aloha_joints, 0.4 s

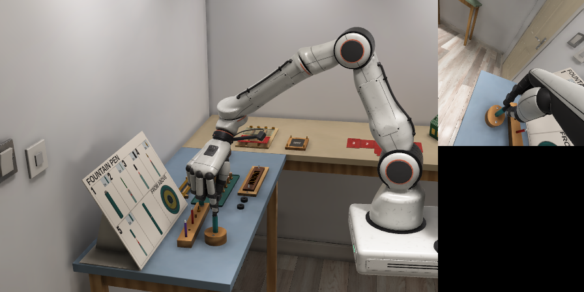R joints 12 18 108 -112 -65 92, 594 38 119, 1 7 -100, 46 89 6, 0, tips 12 55 177, 32 74 179, 9 63 99, -14 59 88, -31 58 80. Torso joints 467. Base. Camera 358 1523 863, 13 -93 -35, -99 -13 -3
[0.217, 0.312, 1.890, -1.953, -1.131, 1.609, 0.00, 0.012, 0.055, 0.177, 0.032, 0.074, 0.179, 0.009, 0.063, 0.099, -0.014, 0.059, 0.088, -0.031, 0.058, 0.080, 0.467, 0.000, 0.000, 0.000]

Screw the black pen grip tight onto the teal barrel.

[0.217, 0.312, 1.891, -1.952, -1.130, 1.608, 0.00, 0.024, 0.063, 0.174, 0.026, 0.067, 0.175, 0.009, 0.063, 0.098, -0.014, 0.059, 0.087, -0.030, 0.058, 0.080, 0.466, 0.000, 0.000, 0.000]
